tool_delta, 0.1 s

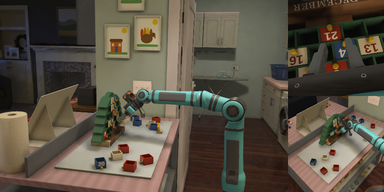R -147 498 1746, -70 71 6, -7 0 -100, 34. Base. Camera 638, 0 19 98, 100 -2 0

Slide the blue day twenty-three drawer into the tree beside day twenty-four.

R523444492482502483511 B500500500
